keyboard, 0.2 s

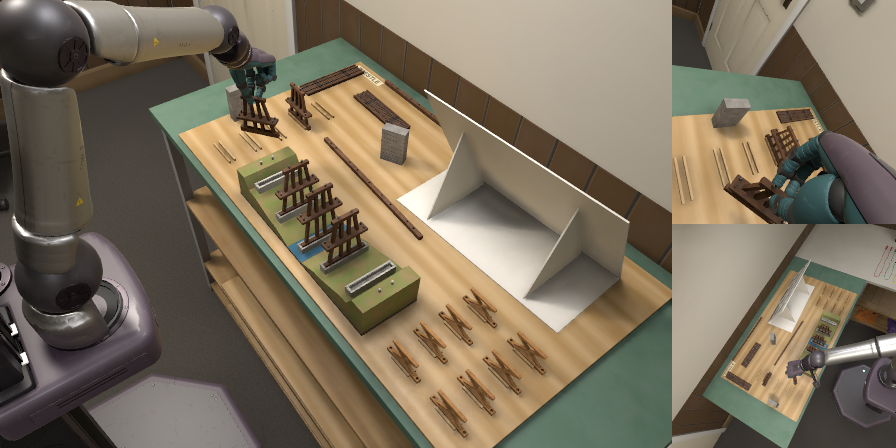R -177 667 956, 4 100 -2, 28 1 96, 3, tips 15 39 124, 22 58 124, 3 57 122, -10 40 66, -21 39 60. Base. Camera 861, 0 74 67, 100 0 0

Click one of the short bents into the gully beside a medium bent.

> d10 r7 s23 k1 q11 l1 x3
